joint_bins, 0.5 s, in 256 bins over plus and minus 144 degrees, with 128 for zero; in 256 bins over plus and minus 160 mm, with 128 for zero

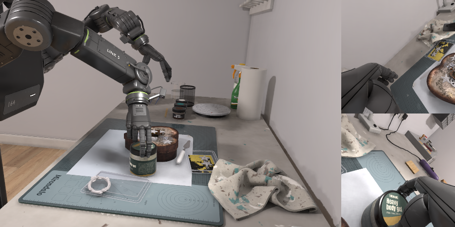R joints 123 13 -140 85 99 -80 130, 578 -180 77, 1 -1 -100, 31 -95 1, 66, tips 13 -1 104, 20 77 105, 5 77 105, -9 36 47, -18 35 42. L joints 131 32 -115 101 89 -67 69, 553 99 218, 0 0 -100, -100 0 0, 81, tips 13 10 103, 18 -89 104, 3 -90 105, -11 -90 102, -24 -88 86. Torso joints 532. Camera 720 -884 397, -10 95 -29, 99 12 5

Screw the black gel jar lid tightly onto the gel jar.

134 129 128 132 128 130 121 159 128 128 128 128 128 128 128 128 128 128 128 128 128 128 128 125 132 131 131 129 135 132 255 128 128 128 128 128 128 128 128 128 128 128 128 128 128 128 128
